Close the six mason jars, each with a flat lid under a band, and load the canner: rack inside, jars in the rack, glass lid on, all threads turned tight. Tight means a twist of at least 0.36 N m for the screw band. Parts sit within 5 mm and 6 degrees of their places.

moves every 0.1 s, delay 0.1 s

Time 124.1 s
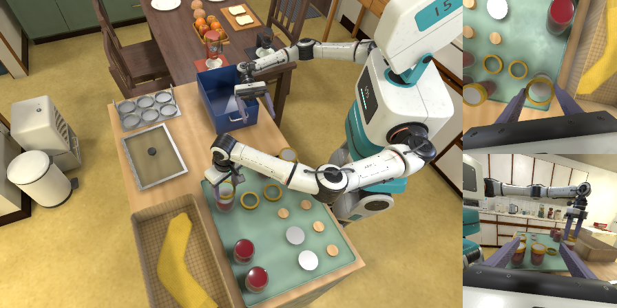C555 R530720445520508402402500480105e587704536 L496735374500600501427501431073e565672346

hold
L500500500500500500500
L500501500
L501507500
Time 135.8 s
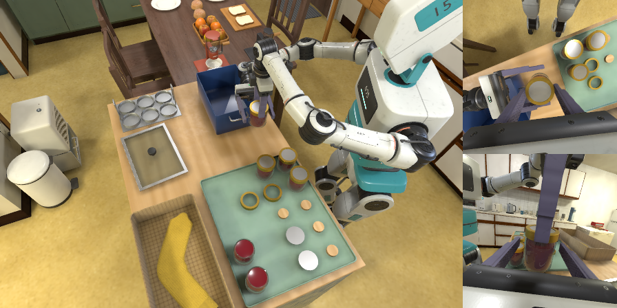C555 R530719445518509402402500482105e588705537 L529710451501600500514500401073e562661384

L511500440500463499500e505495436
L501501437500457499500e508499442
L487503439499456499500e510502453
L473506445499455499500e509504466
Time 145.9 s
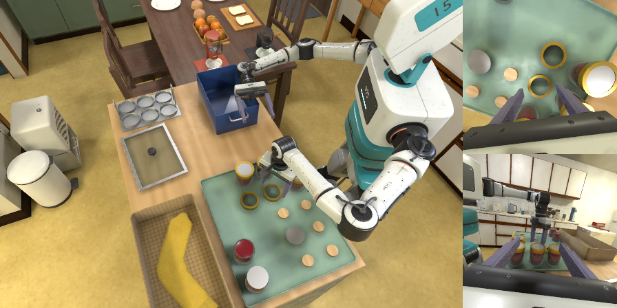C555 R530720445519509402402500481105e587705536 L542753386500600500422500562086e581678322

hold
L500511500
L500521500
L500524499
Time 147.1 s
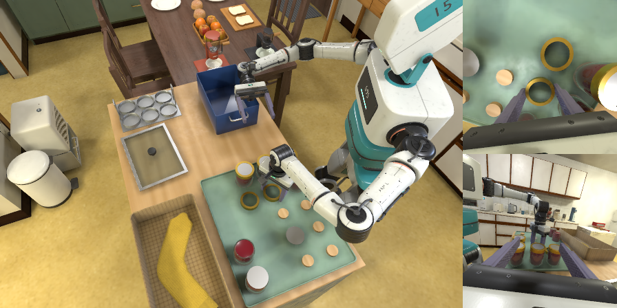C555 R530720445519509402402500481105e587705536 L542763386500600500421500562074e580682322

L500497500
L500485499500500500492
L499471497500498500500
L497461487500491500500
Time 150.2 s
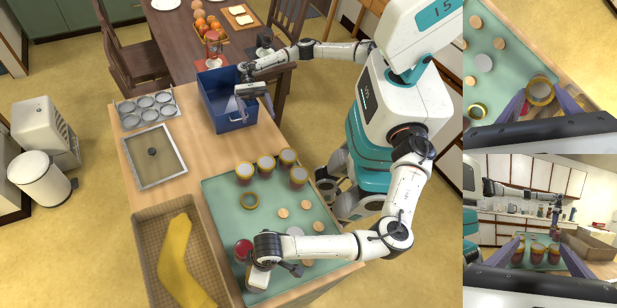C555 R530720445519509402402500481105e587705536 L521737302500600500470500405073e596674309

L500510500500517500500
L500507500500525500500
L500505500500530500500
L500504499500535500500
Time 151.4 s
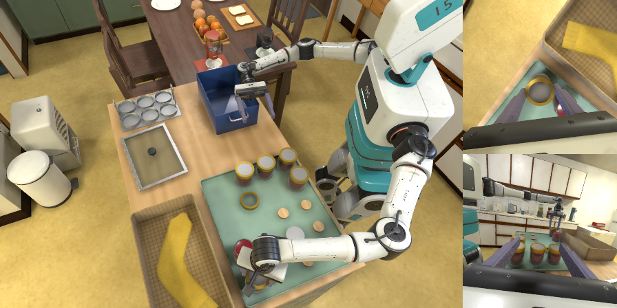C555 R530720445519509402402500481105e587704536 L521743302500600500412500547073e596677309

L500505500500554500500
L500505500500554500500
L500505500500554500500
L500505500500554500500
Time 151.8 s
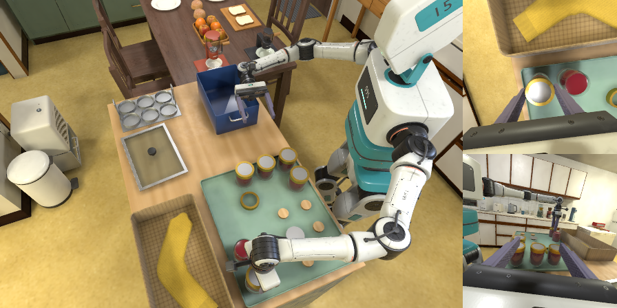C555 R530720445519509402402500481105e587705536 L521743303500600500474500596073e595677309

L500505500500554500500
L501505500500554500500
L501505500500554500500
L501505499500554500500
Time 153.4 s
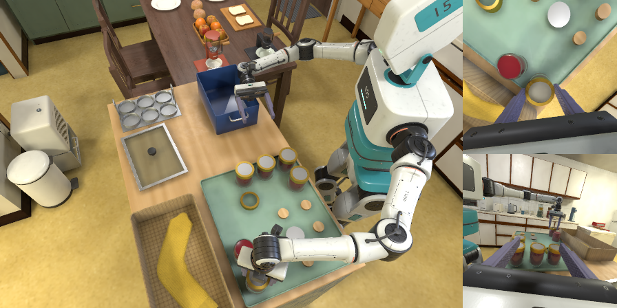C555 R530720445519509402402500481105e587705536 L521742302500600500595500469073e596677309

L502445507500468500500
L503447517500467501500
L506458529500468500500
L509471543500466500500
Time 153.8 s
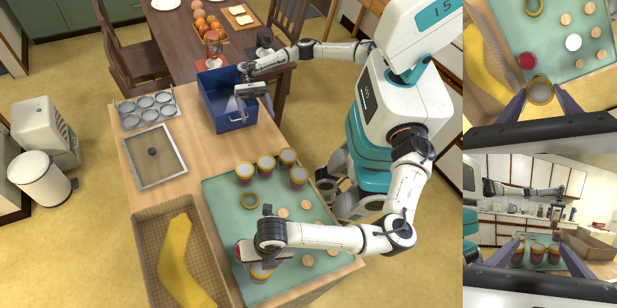C555 R530720445519509402402500481105e587705536 L522722306500600500600500510073e596671310

L511482554500464500500
L513491560501463500500
L512495562501462500500e497494503
L511497562501462500500
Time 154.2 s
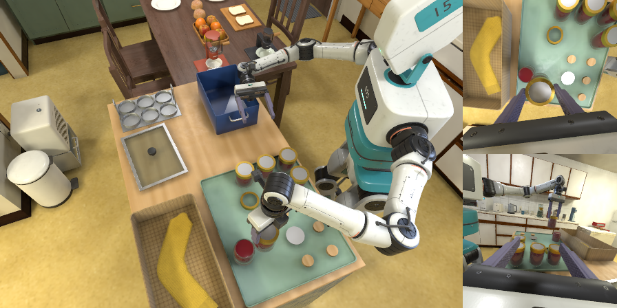C555 R530720445519509402402500481105e587705536 L527714331500600499576501565073e596669310

L510497564501462500500
L510497564501462499500
L508497564501462499500
L507497564501462500500
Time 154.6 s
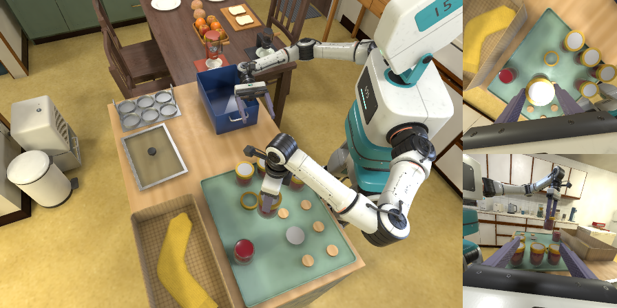C555 R530720445519509402402500481105e587705536 L532713358500600499528500596073e591666314

L507497564501462500500e476487526
L505497563500462500500e475485531
L503497564500462500500e475484536
L502497564501461500500
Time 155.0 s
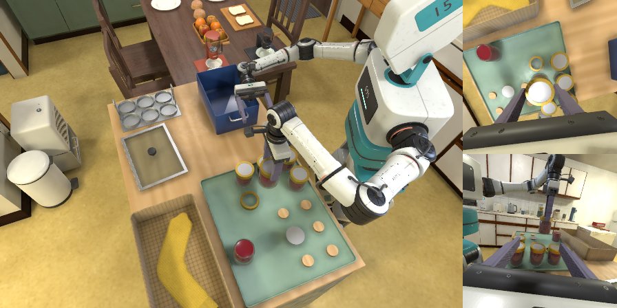C555 R530720445519509402402500481105e587705536 L535712386500600499471501596073e580661326

L501496563501461500500
L498496563500462501500
L496497563500462501500
L493497563501462500500
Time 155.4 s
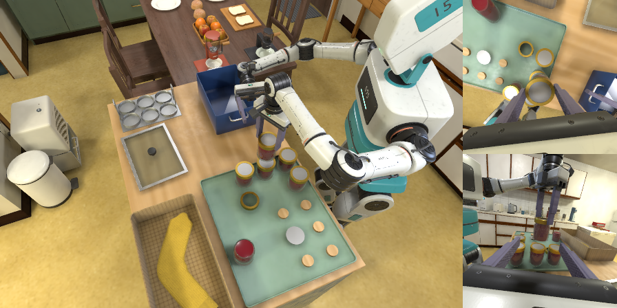C555 R530720445519509402402500481105e587705536 L534711414500600499423501564073e570655345

L490496561501462500500
L489496560500463501500
L489497556500466501500
L491498543501473501500
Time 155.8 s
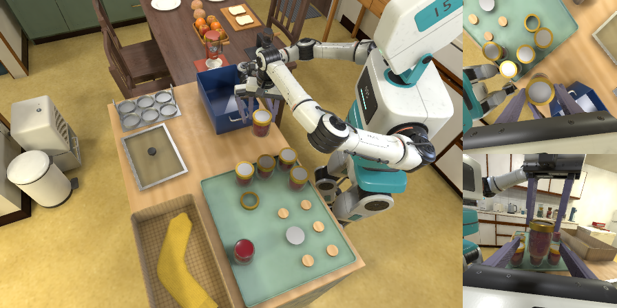C555 R530720445519509402402500481105e587705536 L531710441501600499401501513073e565651372

L493498528501482501500
L496498513500491501500
R500500500500500500460 L499498504500496500500
R500500500500500500460 L499498500
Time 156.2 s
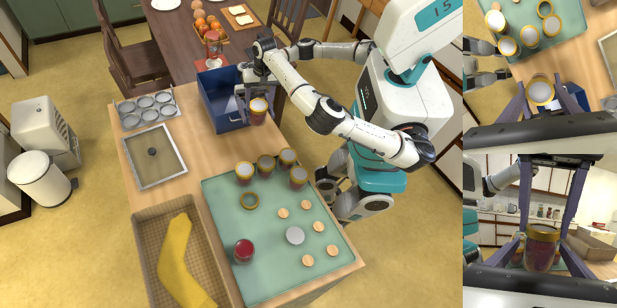C555 R530720445519509402402500481105e587705536 L528710452500600500401500490073e566652388

R500500499500500500460
R501500500500500500466
hold
hold
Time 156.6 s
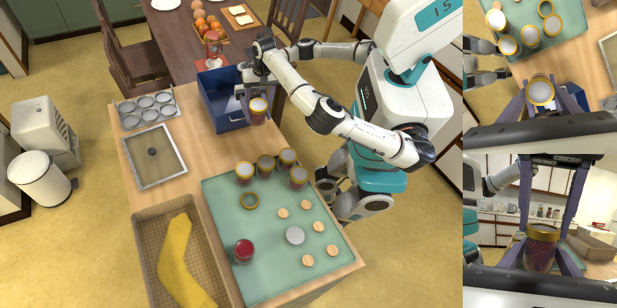C555 R530720445519509402402500481072e587705536 L528710452501600500401501489073e566652388

hold
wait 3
L499499499500523501500
L499499499500546501500
L499499499500553501500
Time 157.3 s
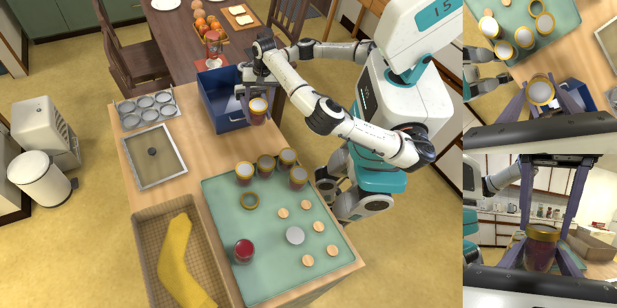C555 R530720445518509402402500481072e587705536 L528710452500600500401500512073e566652388

L499499500500553501500
L499499500500553501500
L499499500500554501500
L499499500500554500500
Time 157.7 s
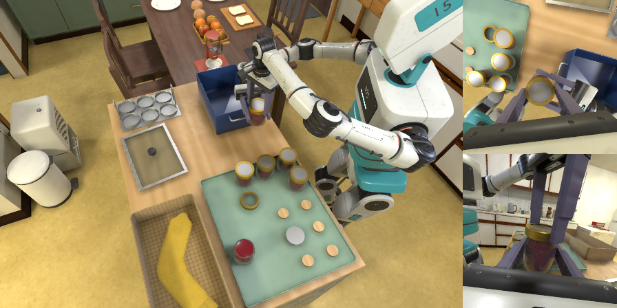C555 R530720445518509402402500481072e588705536 L528710452500600500441500580073e565654388

L499499500500553500500
L500499499500553501500
L500499499500553501500
L500499500500553501500
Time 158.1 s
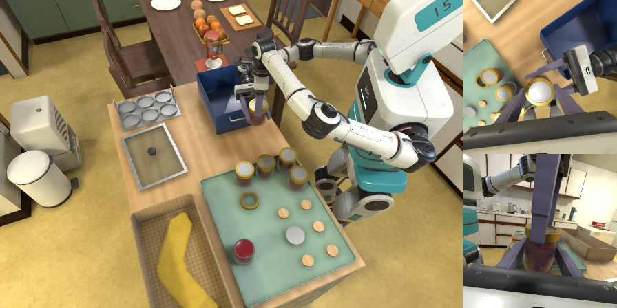C555 R530720445519509402402500481072e587705536 L528710452500600500517500598073e564656388

L499499500500554500500
L499499500500554500500
L500499499500553501500
L500499499500553501500
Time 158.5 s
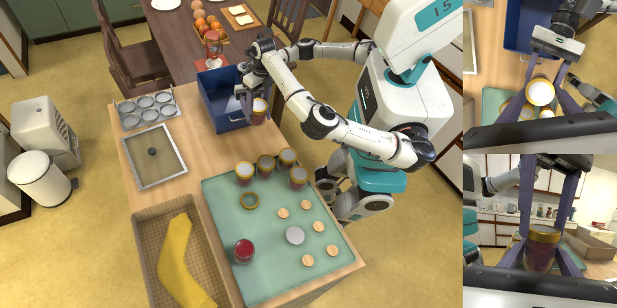C555 R530720445518509402402500482072e587705536 L528710452501600500583499555073e564658388

R501499500 L500499499500554501500
L500499500500554501500
L500499500500553501500
L500499500500553500500
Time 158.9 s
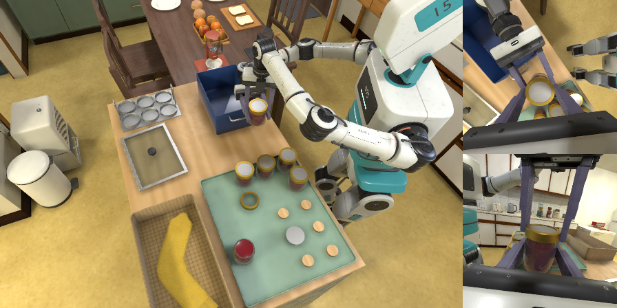C555 R530720445518509402402500481072e587705536 L528711452500600500597500477073e563659388

L500499499500553500500
L500500499500553501500
L500499499500554501500
L500499499500554501500
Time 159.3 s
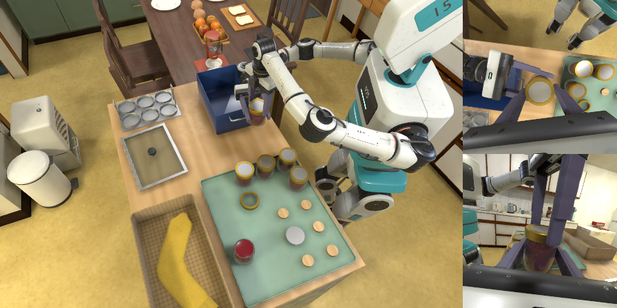C555 R529720445518509402402500482072e587705536 L528711452500600500552500415074e563661388

R500500500500500500500 L501499500500493500500
hold
hold
L500499500
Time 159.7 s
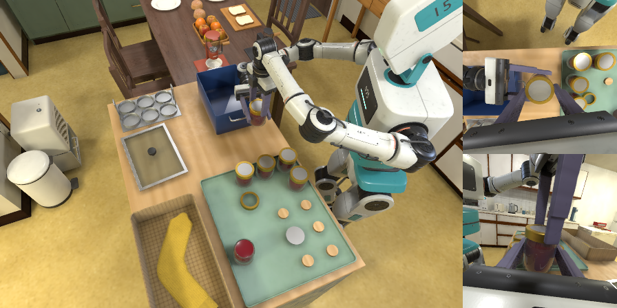C555 R530720445520509402402500480072e587705536 L528711452500600500547500412073e563661387

hold
L501499501500498500500
L501499501500504500500
L501500501500511500500
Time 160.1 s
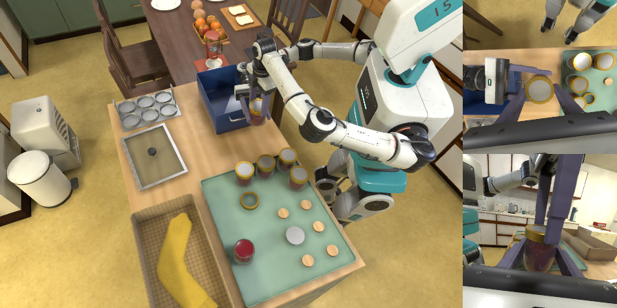C555 R530720445519509402402500481072e587705536 L528710452500600500546500411073e563661387

L502500501500517499500
L503500501500520499500
L503500500500521499500
L501500499500519500500
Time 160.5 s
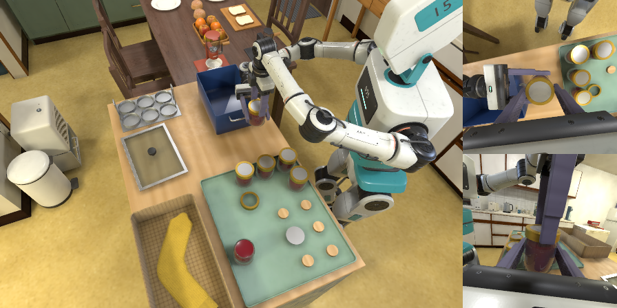C555 R529720445515509401401500485072e589705538 L528711452500600501527501404074e563661388

L500500499500512500500
hold
hold
L501500500499503500504
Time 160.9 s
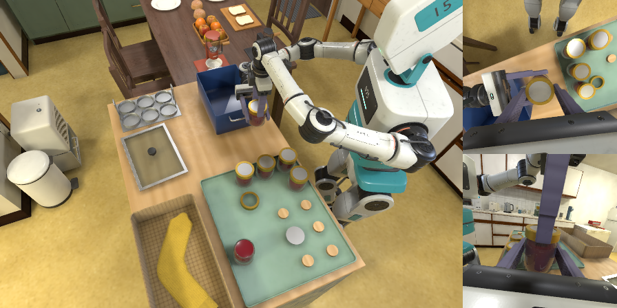C555 R529720445515509402401500485072e589705538 L528711452500600501516501401073e563661387

hold
R502498500500497500533
L501500500500503500500
L501500498
L504500487500502500500
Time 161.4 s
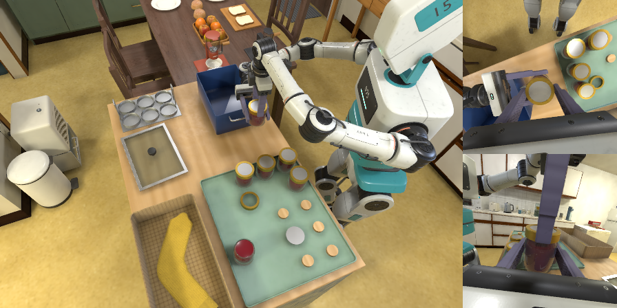C555 R529720445515509402401500485072e589705538 L528710452500600500515500401073e563661388

L506498473500497500500
L509497457500483500500e500493451
R501501500 L513498444500469499500e505490438
L516498438500462499500
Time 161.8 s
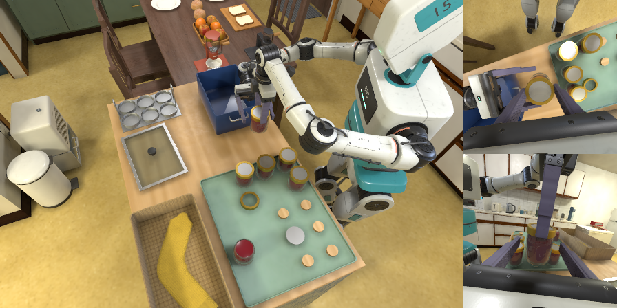C555 R529720445517509402401500483105e588705537 L530711441499600500524501403073e562661374

L517498437500460499500
L518498437500459499500
L519499437499459499500
L519506441499462499500
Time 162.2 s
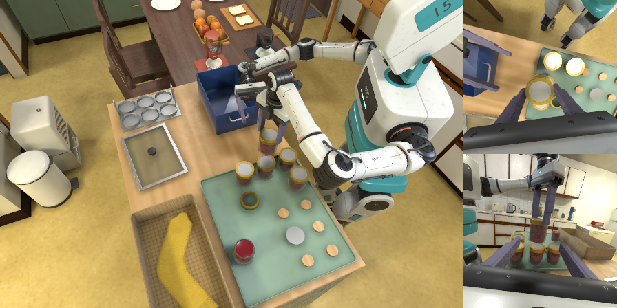C555 R529720445517509402402500483105e588705537 L537711414499600501574501433073e568660346

L517515447500465499500
L513529459500473499500e525514462
L509541473499482499500e518515474
L505549487499491499500
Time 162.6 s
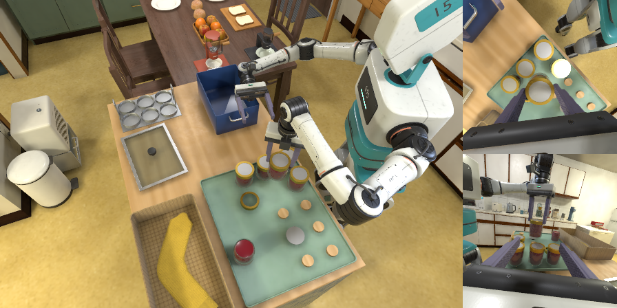C555 R529720445517509402402500483105e588705537 L545719391499600501597501477073e580665325

L502552496
L500542499500499500500
L500527500
L500513500
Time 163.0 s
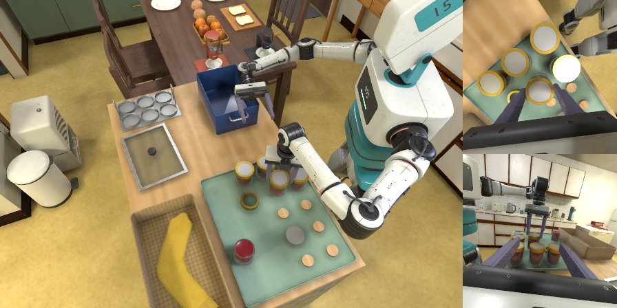C555 R529720445517509402402500483105e588705537 L546740387500600500599500485073e581673321

L500505501500500500511
hold
hold
hold
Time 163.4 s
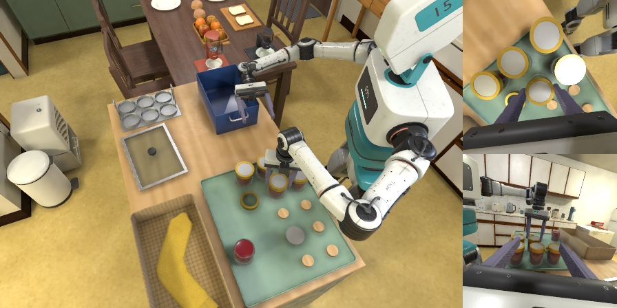C555 R530720445517509402402500483105e588705537 L546744388500600500599500485073e581675321

L500499500
L501491499
L501481498500499500500
L503482490500492500500
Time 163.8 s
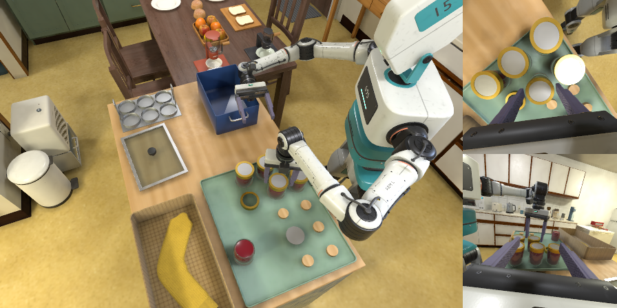C555 R529720445517509402402500483105e588705537 L546743387500600500599500485084e581674321

L507490479500482500500
L512501466500471500500
L516511455500462499500
L518518449500457499500
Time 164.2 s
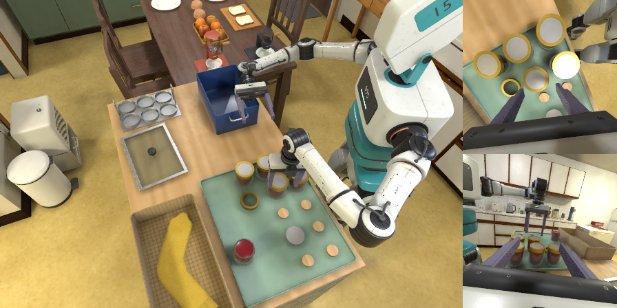C555 R529720445517509402402500483105e588705537 L548738381500600501600500505084e589674314

L518522448500456499500
L519523449500457499500
L518521451499459500500
L514517460499466500500
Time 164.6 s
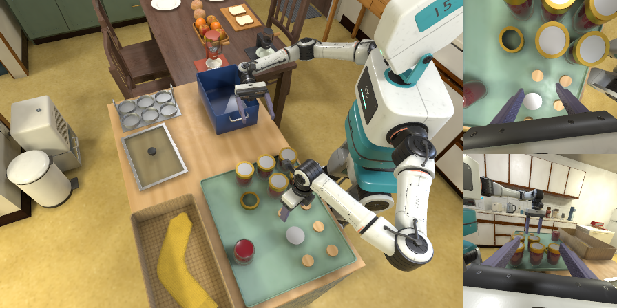C555 R529720445517509402402500483105e588705537 L556746359500600501577499564084e610679302

L510513471499475500500
L505507484499486500500
hold
hold
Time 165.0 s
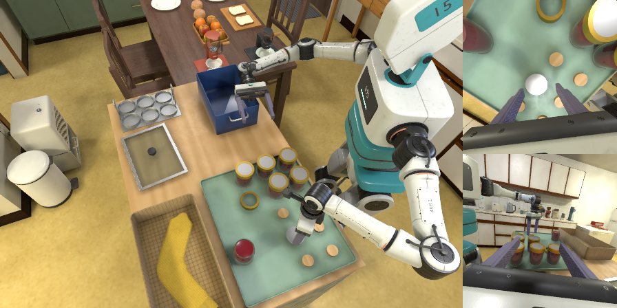C555 R529720445517509402402500483105e588705537 L561753343500600501539500592084e622680299

hold
L496508499
L493517497
L493520497
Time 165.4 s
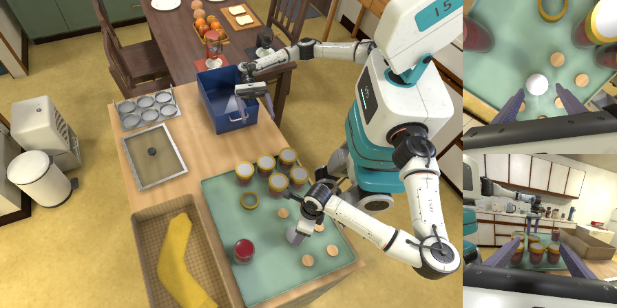C555 R530720445517509402402500483105e588705537 L561754343500600500538500592084e622680299

L496516499500500500500
L499510500
L499504500500500500477
hold
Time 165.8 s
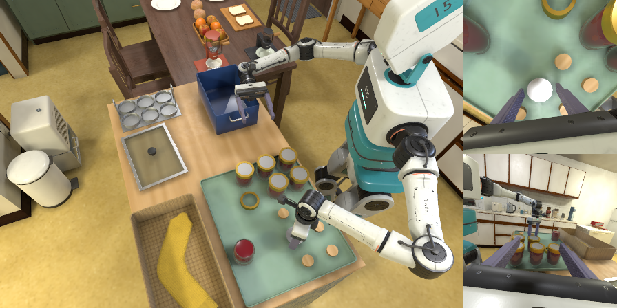C555 R529720445517509402402500483105e588705537 L559761342500600500538500592084e619681299

hold
hold
hold
hold
L500498500500500500494
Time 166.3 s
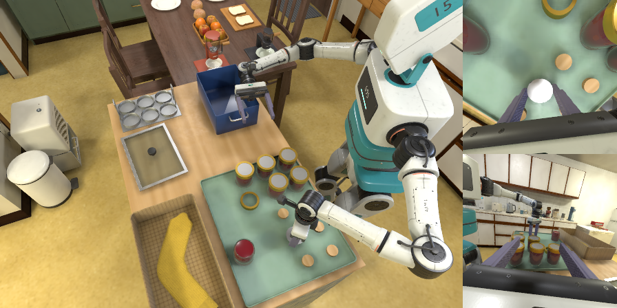C555 R529720445517509402402500483105e588705537 L559761342500600500539500592066e619681299

L499488499500499500500
L495477498500496500500
L485468495500488500500
L474464491500480500500
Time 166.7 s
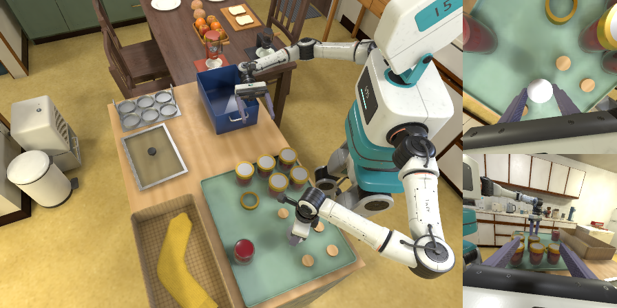C555 R530720445517509402402500483105e588705537 L557754341500600500534500594065e619681299

L462467487500471500500
Re500500500 L453474484500464500500e466491511
L447481482499460500500e463489515
L446485481499459500500
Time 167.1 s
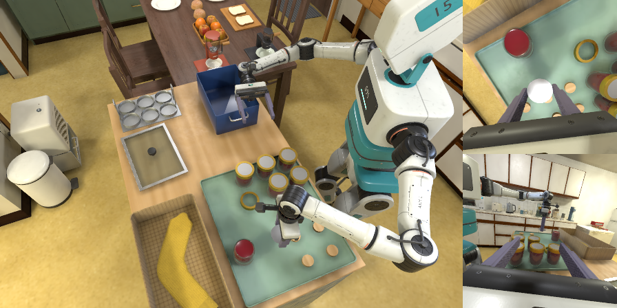C555 R529720445517509402402500483105e588705537 L539741335501600501487499599065e609678302

L447487481499459501500
L450487482498461501500
L459490485498469501500
L471493489499478501500
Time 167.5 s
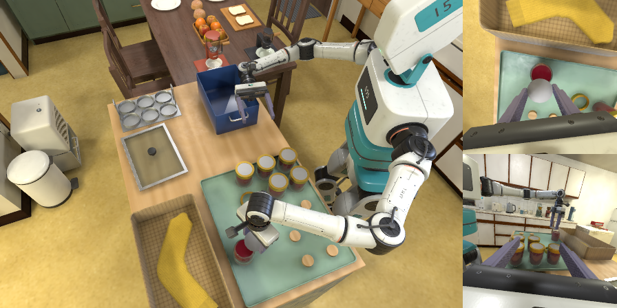C555 R529720445517509402402500483105e588705537 L517735328501600501433500574065e592675312

L485497493499488501500
L495500497
hold
hold
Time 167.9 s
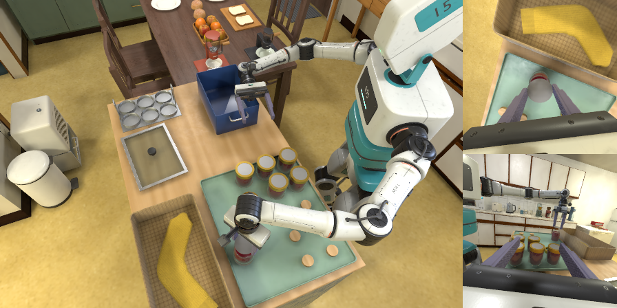C555 R529720445517509402402500483105e588705537 L511734325501600500423500563065e585673317

hold
L500500500
L500504500
L500512499500500501500
L500518499
L500518499
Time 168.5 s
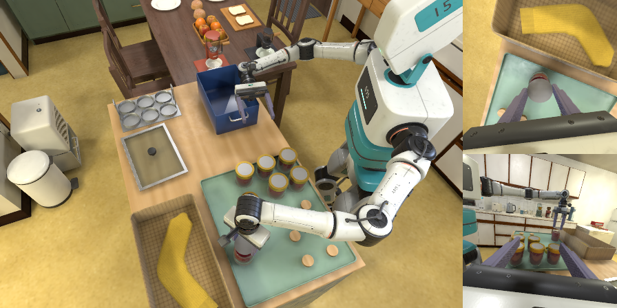C555 R529720445517509402402500483105e588705537 L511736325500600500423500564065e586674317

L500512500
L500506500
L500502500500500500511
hold
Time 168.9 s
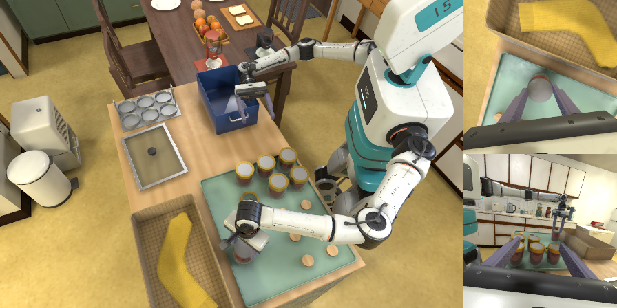C555 R529720445517509402402500483105e588705537 L511741325500600500423500563065e586676316

hold
hold
L501494502
L501485505500499500500
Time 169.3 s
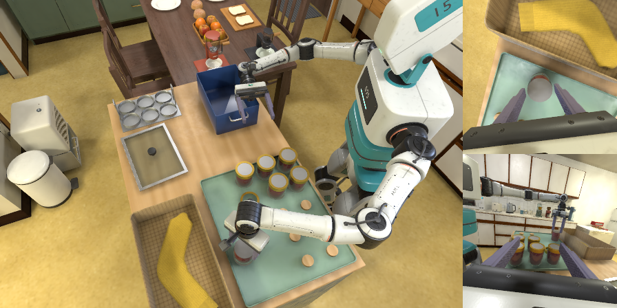C555 R529720445517509402402500483105e588705537 L511742325500600500423500563076e586677316

L502483514500498500500
L504489527500496500500
L505500540500494500510
L507511550500492500500
